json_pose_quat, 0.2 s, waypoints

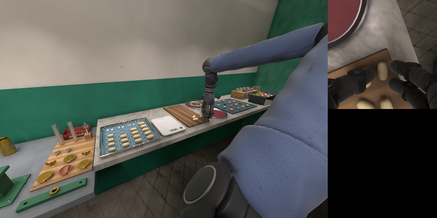R 254 -866 49, 0 0 -100, -56 83 0, 21, tips 0 -23 176, 15 21 178, -15 21 178. Base. Head -56 22. Camera 102 -85 406, 52 -77 -38, -83 -56 0
{"arm": {"position": [0.254, -0.866, 0.049], "rotation": [0.000, 0.294, -0.956, -0.001], "gripper": 0.021, "thumb": [0.000, -0.023, 0.176], "index": [0.015, 0.021, 0.178], "middle": [-0.015, 0.021, 0.178]}, "base": [0.000, 0.000, 0.000], "head": [-0.980, 0.388]}

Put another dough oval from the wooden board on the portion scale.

{"arm": {"position": [0.254, -0.865, 0.044], "rotation": [0.000, 0.295, -0.956, -0.001]}}
